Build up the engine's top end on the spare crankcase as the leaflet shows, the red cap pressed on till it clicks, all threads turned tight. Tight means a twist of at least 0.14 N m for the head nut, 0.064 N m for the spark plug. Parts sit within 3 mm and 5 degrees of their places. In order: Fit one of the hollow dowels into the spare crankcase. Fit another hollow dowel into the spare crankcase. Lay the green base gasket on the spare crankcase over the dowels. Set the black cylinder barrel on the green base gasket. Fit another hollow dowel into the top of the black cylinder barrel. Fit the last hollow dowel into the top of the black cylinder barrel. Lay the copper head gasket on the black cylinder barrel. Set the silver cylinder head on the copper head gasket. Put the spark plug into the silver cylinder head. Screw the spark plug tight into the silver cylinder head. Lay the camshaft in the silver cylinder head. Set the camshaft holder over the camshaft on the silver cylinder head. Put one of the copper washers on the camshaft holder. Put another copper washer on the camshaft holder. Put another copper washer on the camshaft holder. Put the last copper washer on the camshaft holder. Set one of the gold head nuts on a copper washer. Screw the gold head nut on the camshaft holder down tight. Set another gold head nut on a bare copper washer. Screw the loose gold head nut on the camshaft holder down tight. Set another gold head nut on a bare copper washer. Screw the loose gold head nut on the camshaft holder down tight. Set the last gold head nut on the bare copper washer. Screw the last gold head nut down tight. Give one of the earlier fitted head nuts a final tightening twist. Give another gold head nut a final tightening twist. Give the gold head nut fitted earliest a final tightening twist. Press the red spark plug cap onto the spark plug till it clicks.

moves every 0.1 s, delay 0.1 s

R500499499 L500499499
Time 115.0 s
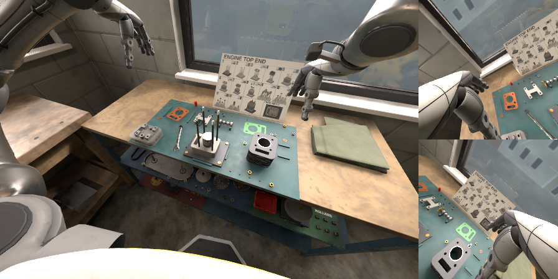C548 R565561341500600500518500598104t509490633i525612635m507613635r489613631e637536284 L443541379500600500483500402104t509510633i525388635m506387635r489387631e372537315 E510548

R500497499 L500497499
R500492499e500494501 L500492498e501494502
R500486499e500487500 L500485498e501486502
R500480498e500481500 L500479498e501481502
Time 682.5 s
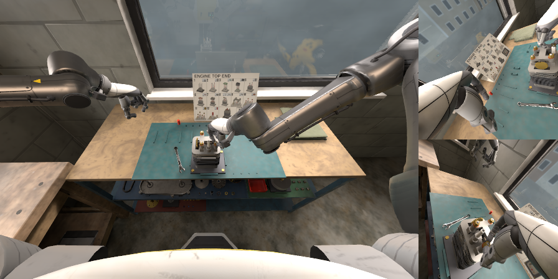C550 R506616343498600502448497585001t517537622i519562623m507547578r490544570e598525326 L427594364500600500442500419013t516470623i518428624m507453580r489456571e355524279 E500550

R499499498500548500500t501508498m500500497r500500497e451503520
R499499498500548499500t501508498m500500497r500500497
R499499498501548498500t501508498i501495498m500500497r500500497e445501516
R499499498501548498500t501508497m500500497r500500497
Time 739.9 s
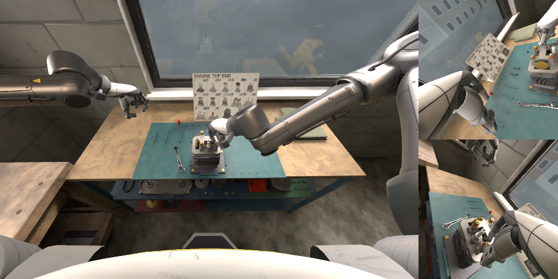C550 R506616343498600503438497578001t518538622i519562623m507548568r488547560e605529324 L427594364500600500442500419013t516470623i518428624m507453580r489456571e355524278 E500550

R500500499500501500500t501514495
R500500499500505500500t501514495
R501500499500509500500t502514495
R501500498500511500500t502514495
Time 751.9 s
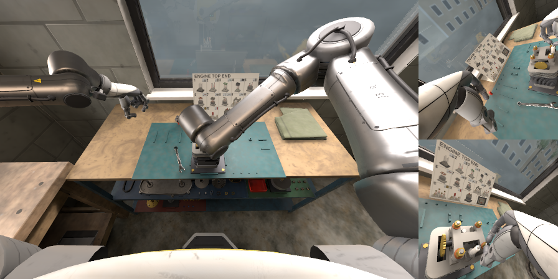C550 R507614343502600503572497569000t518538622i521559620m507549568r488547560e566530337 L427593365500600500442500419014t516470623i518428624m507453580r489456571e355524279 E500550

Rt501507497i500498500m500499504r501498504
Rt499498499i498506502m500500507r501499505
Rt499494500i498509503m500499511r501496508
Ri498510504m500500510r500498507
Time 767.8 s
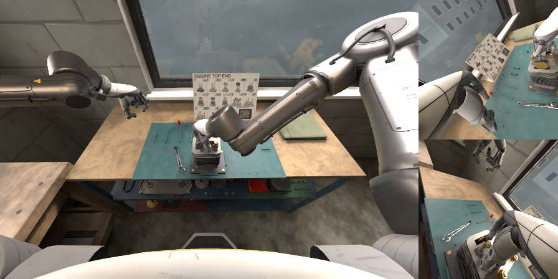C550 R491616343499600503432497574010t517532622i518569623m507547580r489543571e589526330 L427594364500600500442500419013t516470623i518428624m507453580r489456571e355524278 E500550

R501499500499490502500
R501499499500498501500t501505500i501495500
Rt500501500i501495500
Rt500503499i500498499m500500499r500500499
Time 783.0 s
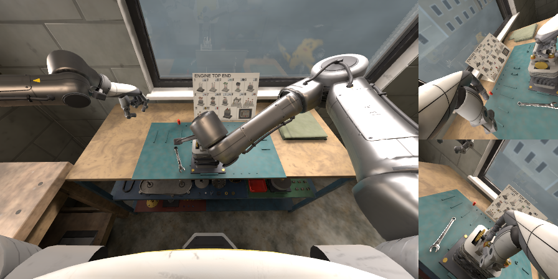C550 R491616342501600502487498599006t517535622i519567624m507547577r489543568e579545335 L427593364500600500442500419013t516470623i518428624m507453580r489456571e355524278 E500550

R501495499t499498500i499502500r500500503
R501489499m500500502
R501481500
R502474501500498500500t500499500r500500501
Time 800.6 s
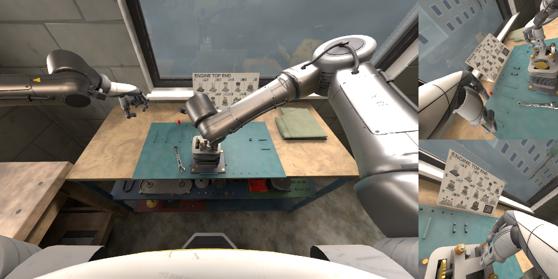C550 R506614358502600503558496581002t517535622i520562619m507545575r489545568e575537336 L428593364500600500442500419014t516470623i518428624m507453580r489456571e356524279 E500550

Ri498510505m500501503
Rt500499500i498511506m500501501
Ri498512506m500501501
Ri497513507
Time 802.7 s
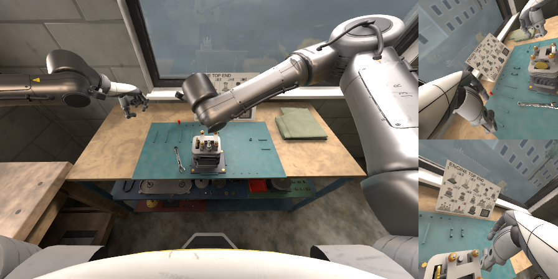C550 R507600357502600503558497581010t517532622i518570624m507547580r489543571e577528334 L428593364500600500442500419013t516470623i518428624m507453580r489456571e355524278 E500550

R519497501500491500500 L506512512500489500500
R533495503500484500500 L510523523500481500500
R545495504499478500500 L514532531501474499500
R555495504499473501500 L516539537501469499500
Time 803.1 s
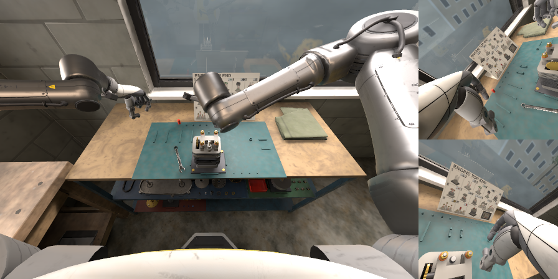C550 R516599358502600503543497590010t517532622i518570624m507547580r489543571e595526328 L430600372501600499460499408016t516472623i518426624m507453580r489456571e360531289 E500550

R560493503499470501500e583497451 L517541540501466499500
R561492503499468501500e580495440 L517542542502464500500
R561492503499468501500e569495434 L516543542503464500500
R560492504499468501500 L516544542503464500500
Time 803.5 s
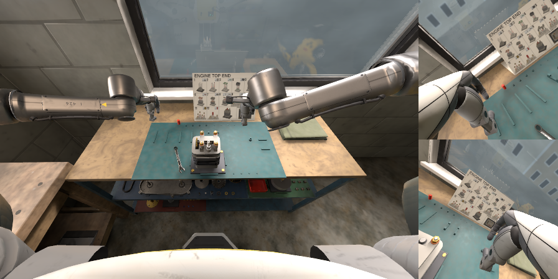C550 R540597360501600501500499600010t517532622i518570624m507547580r489543571e626524304 L436618389503600500509500400016t516472623i518426624m507453580r489456571e372549309 E500550

R560492504499469500500 L515543542503464500500
R556493504499471500500 L516544542502464500500e563541540
R549493504500475501500 L516543542502465501500e571538536
R536493504500481501500 L515540540503467501500e576537530
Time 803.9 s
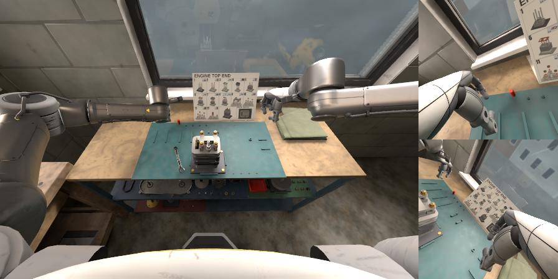C550 R564595362501600500457500590010t517532622i518570624m507547580r489543571e641521281 L442637408503600503557500418016t516472623i518426624m507453580r489456571e397565326 E500550

R523495502500488501500 L513535535503470501500
R510497500500494500500 L509526525502477502500
L505518515502484501500
L502508506502492501500
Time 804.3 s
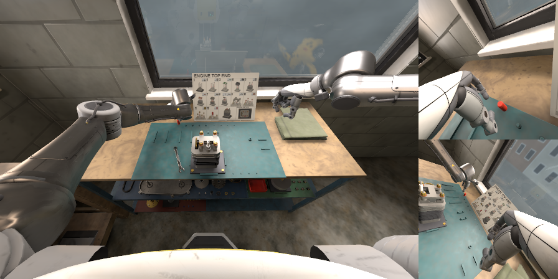C550 R572593363500600500443499582010t517532622i518570624m507547580r489543571e641519276 L447651421500600504584502446016t516472623i518426624m507453580r489456571e422576331 E500550

R498498498500500500500
hold
hold
R499499499
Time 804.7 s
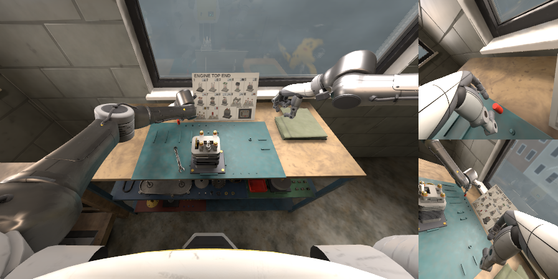C550 R572593363500600500443499582010t517532622i518570624m507547580r489543571e642519276 L447652423500600506586503449016t516472623i518426624m507453580r489456571e425577332 E500550

L499499499
R498499499
hold
hold
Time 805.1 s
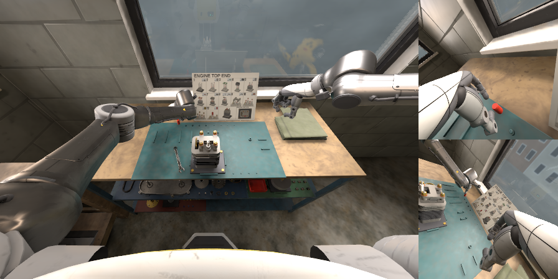C550 R572593363500600500443500582010t517532622i518570624m507547580r489543571e642519276 L447652423499600506586504449016t516472623i518426624m507453580r489456571e425577332 E500550

hold
hold
L499504499
L499509501
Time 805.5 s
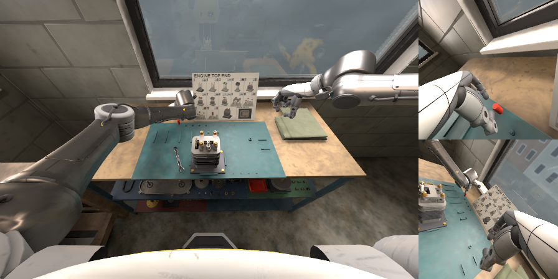C550 R572593363500600500443500582010t517532622i518570624m507547580r489543571e642519276 L447653423500600506586503449016t516472623i518426624m507453580r489456571e425578332 E500550

L498515502
L498517502501499500500
L499515500
L499510499
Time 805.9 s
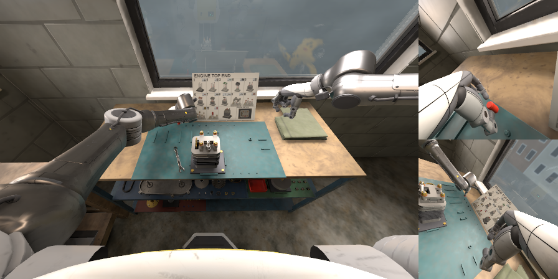C550 R572593363500600500443500582010t517532622i518570624m507547580r489543571e642519276 L447660424500600506587503450016t516472623i518426624m507453580r489456571e431582331 E500550

R498499498 L499505498
L498501498
hold
Lt501498500i500502500
Lt501494500i500506500
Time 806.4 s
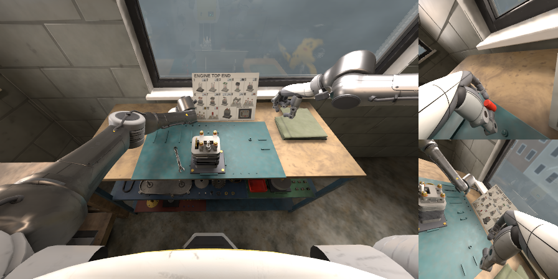C550 R572593363500600500443500582010t517532622i518570624m507547580r489543571e642519276 L447661424499600506587504450016t516472623i518426624m507453580r489456571e432583330 E500550

hold
Lt501494500i500506500
Lt501494500i501506500
Lt501494500i501506500
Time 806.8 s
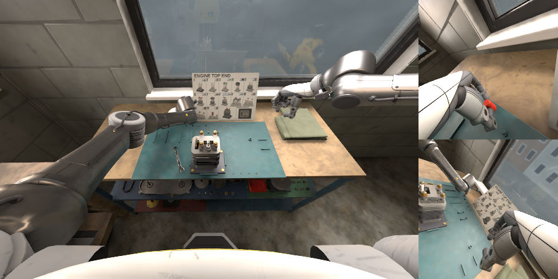C550 R572593363500600500443500582010t517532622i518570624m507547580r489543571e642519276 L447661424499600507587504450007t517466623i518433624m507453580r489456571e432583330 E500550

Lt500498500i500503500
Lt501496498i501505497r500500499
Lt501491496i502509495m500500497r500500497
Lt501487495i502512493
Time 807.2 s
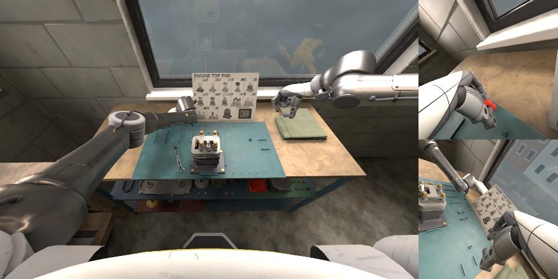C550 R572593363500600500443500582010t517532622i518570624m507547580r489543571e642519276 L447661424499600507587504450004t517464623i519435624m507453580r489456571e432583330 E500550

Lt501488496i502511495m500500496r500500497
Lt501488496m500500497r500500497
Lt501488496m500500497r500500497
Lt501488496m500500497r500500497
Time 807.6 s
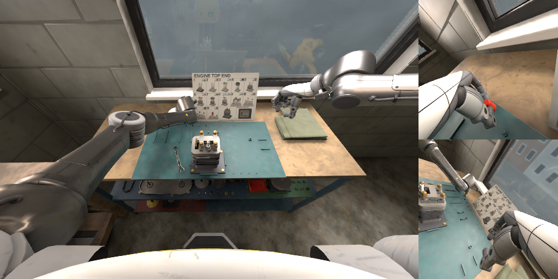C550 R572593363500600500443500582010t517532622i518570624m507547580r489543571e642519276 L447661424499600507587504450002t517463622i519436624m507453575r489456566e432583330 E500550

Lt501489496m500500497r500499497
hold
Lt501489497m500500497r500499497
Lt501489497m500500497
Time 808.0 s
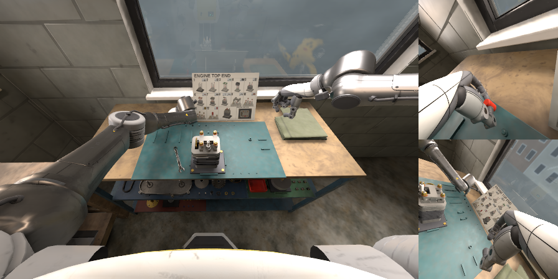C550 R572593363500600500443500582010t517532622i518570624m507547580r489543571e642519276 L447661424499600507587504450002t517463622i519436624m507453572r489455563e432583330 E500550

Lt501489497r500499498
Lt501489496m500499498
hold
Lt501489496m500498499r500499499
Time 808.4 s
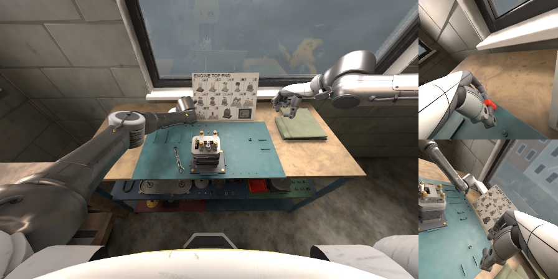C550 R572593363500600500443500582010t517532622i518570624m507547580r489543571e642519276 L447661424499600507587504450003t517463622i519436624m507453569r489454561e432583330 E500550

hold
L499494498
L499487497
L501478492500505499500e479485504
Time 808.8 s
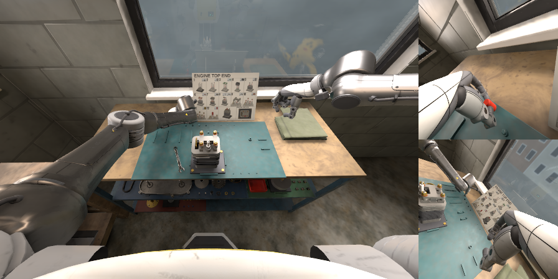C550 R572593363500600500443500582010t517532622i518570624m507547580r489543571e642519276 L447659424499600507587504450003t517463622i519435624m507451568r489454560e430582331 E500550

L506470482500513499500e458477501
L511465470500523500500e445474496
L516464459499531500500e442473490
L519465453498536499500e445472486
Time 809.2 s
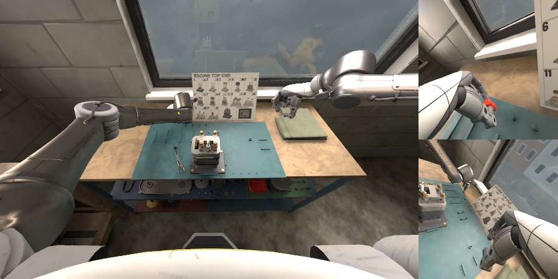C550 R572593363500600500443500582010t517532622i518570624m507547580r489543571e642519276 L452646413501600507568505426003t517463622i519436624m507451568r489454560e407571329 E500550

L520465452498537499500e451472484
L520466452499537499500e456473482
L520466452499538499500e463472483
L521465452498538499500
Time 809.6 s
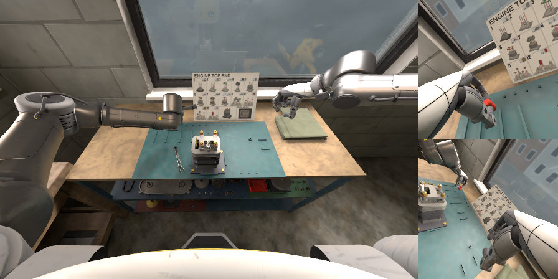C550 R572593363500600500443500582010t517532622i518570624m507547580r489543571e642519276 L461631393504600506520505402003t517463622i519436624m507451568r489454560e388559322 E500550

L521466452498538499500
L523466453498538499500
L525467453498538500500e485467489
L528469454499538499500e491466492
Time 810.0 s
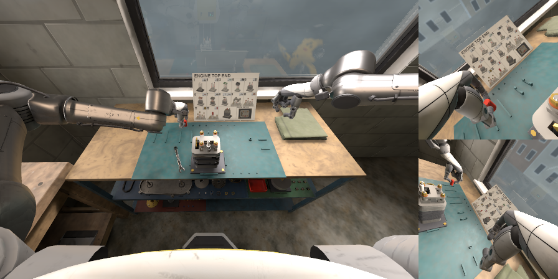C550 R572593363500600500443500582010t517532622i518570624m507547580r489543571e642519277 L471617374505600502466503406003t517463622i519436624m507451568r489454560e379547315 E500550

L532471454499538499500
L534473456499538499500
L537474457499538500500
L538477459498537500500
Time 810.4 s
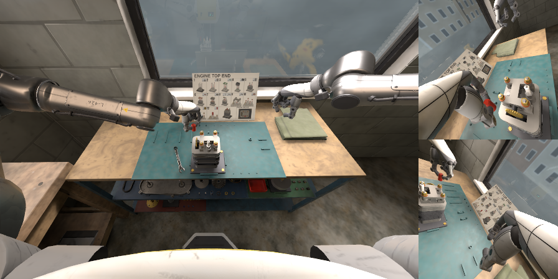C550 R572593363500600500443500582010t517532622i518570624m507547580r489543571e642519277 L485606355505600499421503438003t517463622i519436624m507451568r489454560e380534315 E500550

L537479462498534499500
L529487470499526499500e527468510
L517500481499516500500
L507506491499508500500
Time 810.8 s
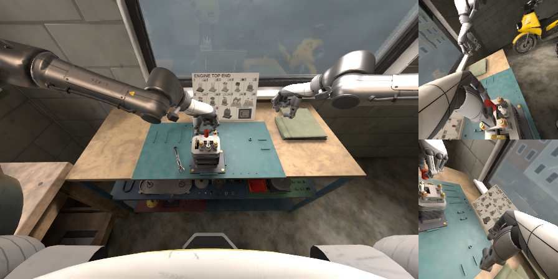C550 R572593363500600500443500582010t517532622i518570624m507547580r489543571e641519277 L497602343504600496404502473003t517463622i519436624m507451568r489454560e389521320 E500550

L501504496
hold
hold
hold
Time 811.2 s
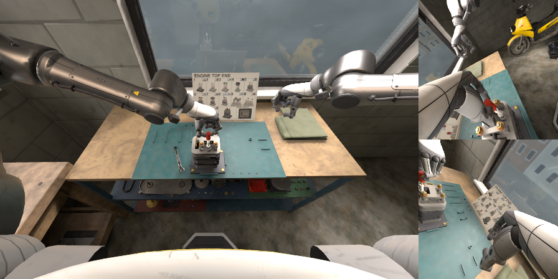C550 R572593363500600500443500582010t517532622i518570624m507547580r489543571e642519277 L498602342504600495403503474003t517463622i519436624m507451568r489454560e391522320 E500550

L500501498501500498500
L499502498502500497500
L498504498502500497500
L497505498502500497500
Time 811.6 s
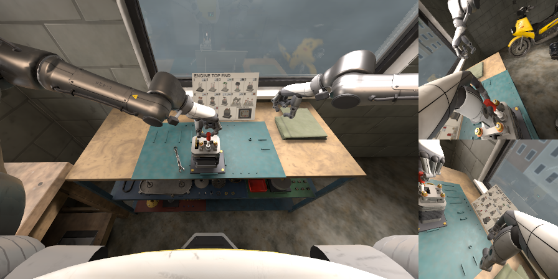C550 R572593363500600500443500582010t517532622i518570624m507547580r489543571e642519277 L498604342507600497404506474003t517463622i519436624m507451568r489454560e389525320 E500550

L498507498
L499510498
L500510498
L500509498
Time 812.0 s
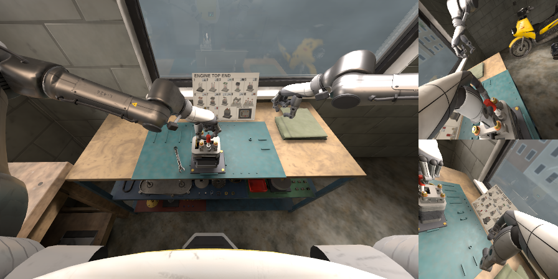C550 R572593363500600500443500582010t517532622i518570624m507547580r489543571e642519277 L498607342508600498404508475003t517463622i519436624m507451568r489454560e387530320 E500550

L499505499
hold
hold
hold
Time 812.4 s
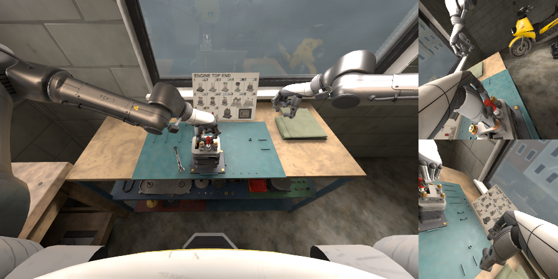C550 R572593363500600500443500582010t517532622i518570624m507547580r489543571e642519277 L498609342508600498404508475003t517463622i519435624m507451568r489454560e387532320 E500550

L499500499
L499502499
L499504498
L500504498
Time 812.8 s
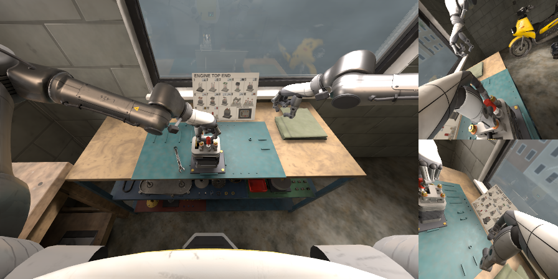C550 R572593363500600500443500582010t517532622i518570624m507547580r489543571e642519277 L498610342508600498404508475003t517463622i519436624m507451568r489454560e387533320 E500550

L500504499
L499505499
L499506498
L499507498
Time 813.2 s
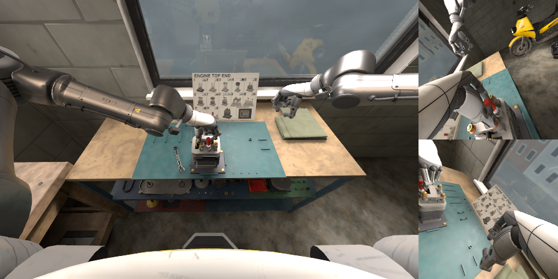C550 R572593363500600500443500582010t517532622i518570624m507547580r489543571e642519277 L498611342509600498404508475003t518463621i519436623m507451568r489454560e387534321 E500550

L500507498
L499506498500500500500
L499506498
hold
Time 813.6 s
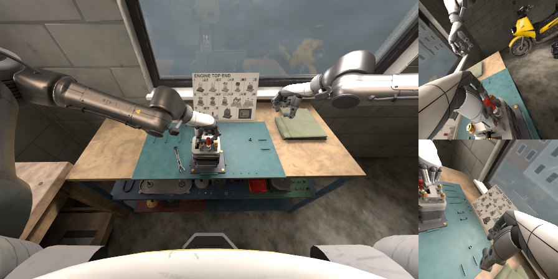C550 R572593363500600500443500582010t517532622i518570624m507547580r489543571e642519277 L498612342509600499404508475004t518463621i519436623m507451568r489454560e387535321 E500550

hold
L499500499500500500500
hold
Lt503488497
L499501499
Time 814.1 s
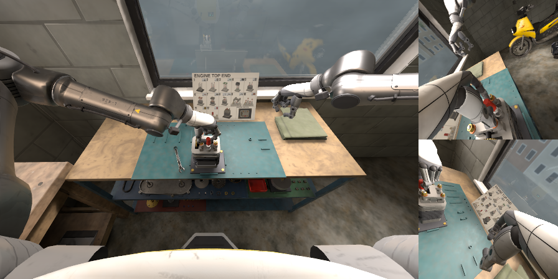C550 R572593363500600500443500582010t517532622i518570624m507547580r489543571e642519277 L498611342509600499404508475004t517463622i519436623m507451568r489454560e387534321 E500550

L499499499
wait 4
L499499499t503489496
Lt503489496
Lt503489496
Lt503489496
Lt502493498i500507497
Lt500499500i500501500
Lt500501500i500499500
hold
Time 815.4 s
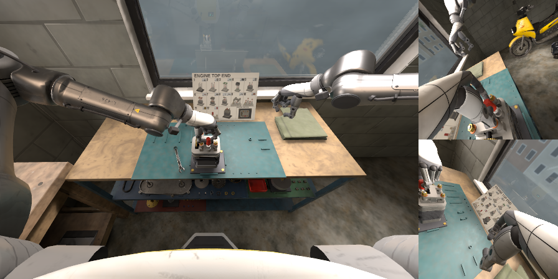C550 R572593363500600500443500582010t517532622i518570624m507547580r489543571e642519277 L498611342509600499404508475006t517464622i519434624m507451568r489454560e387534321 E500550

L499500499t500501500i500499500
Lt500501500
Lt499504500i500496500
Lt499508500i499492499m500501505r500502504
Li499492499m500501506r500503507
Li499496500m500500506r500503507
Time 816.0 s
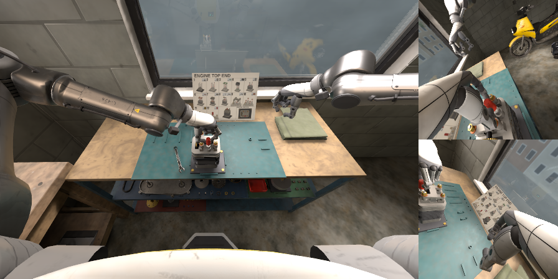C550 R572593363500600500443500582010t517532622i518570624m507547580r489543571e642519277 L498611342509600499404508475014t516470622i518428624m507452570r489455562e387534320 E500550

Lm499500506r500501506
Lm499501506r500500504
L499498498r500500503
L500496498m500501503r500500502
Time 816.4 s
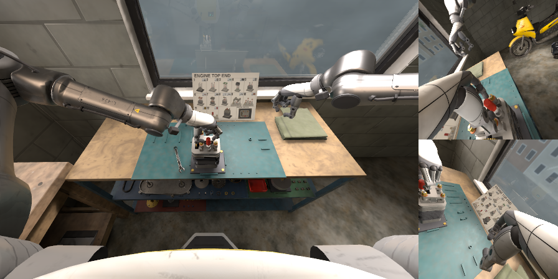C550 R572593363500600500443500582010t517532622i518570624m507547580r489543571e642519277 L498611342509600499404508475017t516473622i518426624m506453578r489457570e387534320 E500550

L500492498
L499487498
L499485498
hold
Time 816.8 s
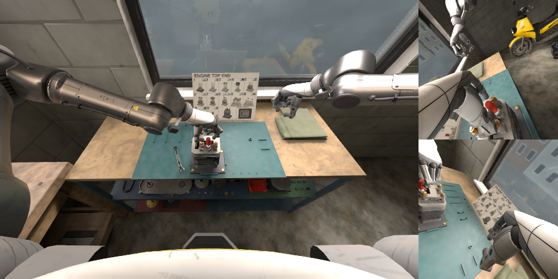C550 R572593363500600500443500582010t517532622i518570624m507547580r489543571e642519277 L498606342509600499404508475017t516473622i518426624m506453580r489457571e387530320 E500550

hold
hold
L499499499
hold
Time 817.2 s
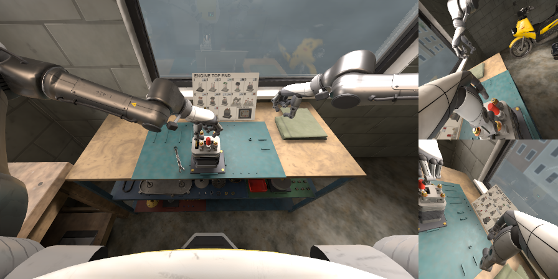C550 R572593363500600500443500582010t517532622i518570624m507547580r489543571e642519277 L498606342509600499404508475017t516473622i518426624m506453580r489457571e387529320 E500550

L498497499500499500500
L494492500500497500500
L486486502500495501500
L473482506500491501500
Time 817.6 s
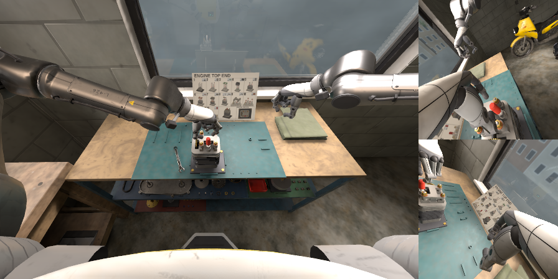C550 R572593363500600500443500582010t517532622i518570624m507547580r489543571e642519276 L494602343508600499405507469017t516473622i518426624m506453580r489457571e385527317 E500550

L461482510500488501500
L451486513500486502500
L446490515500485503500e472487468
L445494516500485503500e473489467
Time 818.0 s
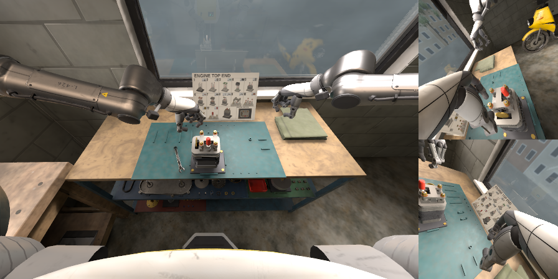C550 R572593363500600500443500582010t517532622i518570624m507547580r489543571e642519277 L476597349506600501412506452017t516473622i518426624m506453580r489457571e372522305 E500550

L445495516500485502500e477493468
L445496516499485502500
L444495517499485503500
L444496516499485503500
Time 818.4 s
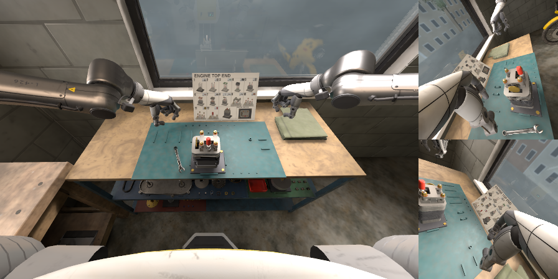C550 R572593363500600500443500582010t517532622i518570624m507547580r489543571e642519277 L453595356503600500425503434017t516473622i518426624m506453580r489457571e362520290 E500550

L447496516500486502500
L451496514500487502500
L459496512499489502500
L471496508499492502500e498496492
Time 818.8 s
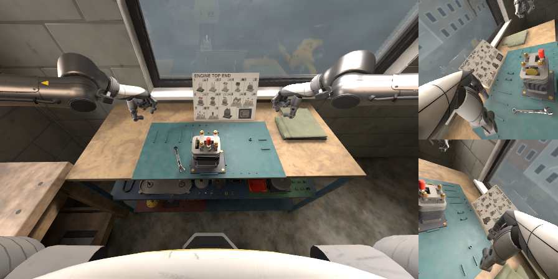C550 R572593363500600500443500582010t517532622i518570624m507547580r489543571e642519277 L432593362501600500439501421017t516473622i518426624m506453580r489457571e357519280 E500550

L483497505500495502500e500496497
L493498501
L498499499
hold
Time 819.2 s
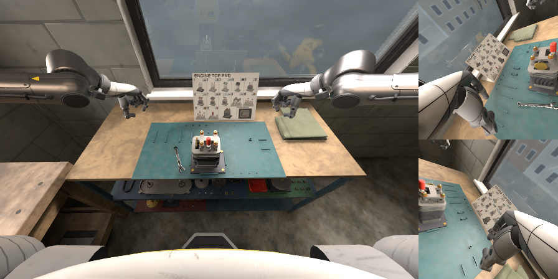C550 R572593363500600500443500582010t517532622i518570624m507547580r489543571e642519277 L427593364500600500442500418017t516473622i518426624m506453580r489457571e357518279 E500550

hold
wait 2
L501499500
L502499500
hold
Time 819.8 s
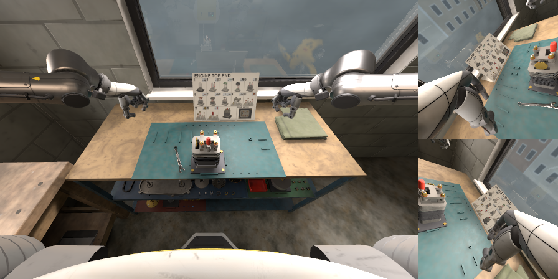C550 R572593363500600500443500582010t517532622i518570624m507547580r489543571e642519277 L428593364500600500442500419017t516473622i518426624m506453580r489457571e357518279 E500550

hold
hold
hold
hold
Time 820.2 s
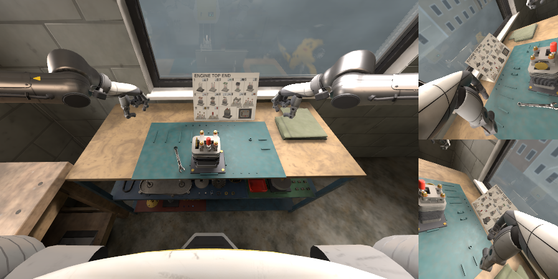C550 R572593363500600500443500582010t517532622i518570624m507547580r489543571e642519277 L428593364500600500442500419017t516473622i518426624m506453580r489457571e357518279 E500550

hold
hold
hold
hold
